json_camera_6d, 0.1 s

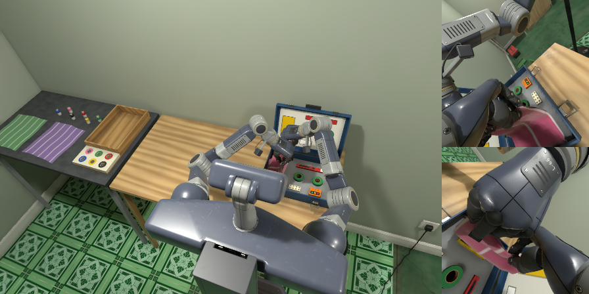R 316 -10 1393, 17 44 88, -93 -23 29, 0, tips 15 36 125, 22 51 126, 8 50 125, -10 43 56, -22 42 51. L 275 66 1328, 11 56 82, -93 -23 29, 0, tips 13 -35 124, 24 -48 125, 4 -50 125, -10 -43 56, -22 -42 51. Base. Camera 1250, -10 -67 -74
{"right": {"position": [0.316, -0.010, 1.393], "rotation": [-0.331, 0.870, -0.365, -0.929, -0.232, 0.289], "gripper": 0.000, "thumb": [0.015, 0.036, 0.125], "index": [0.022, 0.051, 0.126], "middle": [0.008, 0.050, 0.125], "ring": [-0.010, 0.043, 0.056], "little": [-0.022, 0.042, 0.051]}, "left": {"position": [0.275, 0.066, 1.328], "rotation": [-0.352, 0.797, -0.490, -0.929, -0.234, 0.287], "gripper": 0.000, "thumb": [0.013, -0.035, 0.124], "index": [0.024, -0.048, 0.125], "middle": [0.004, -0.050, 0.125], "ring": [-0.010, -0.043, 0.056], "little": [-0.022, -0.042, 0.051]}, "base": [0.000, 0.000, 0.000]}

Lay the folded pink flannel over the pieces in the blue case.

{"right": {"position": [0.352, 0.017, 1.404], "rotation": [-0.323, 0.871, -0.370, -0.926, -0.210, 0.315], "gripper": 0.000, "thumb": [0.019, 0.069, 0.110], "index": [0.019, 0.034, 0.118], "middle": [0.004, 0.036, 0.117], "ring": [-0.010, 0.043, 0.056], "little": [-0.021, 0.041, 0.051]}, "left": {"position": [0.310, 0.093, 1.338], "rotation": [-0.347, 0.800, -0.489, -0.926, -0.209, 0.315], "gripper": 0.000, "thumb": [0.018, -0.065, 0.111], "index": [0.019, -0.033, 0.117], "middle": [0.005, -0.038, 0.117], "ring": [-0.010, -0.043, 0.056], "little": [-0.021, -0.041, 0.051]}, "base": [0.000, 0.000, 0.000]}
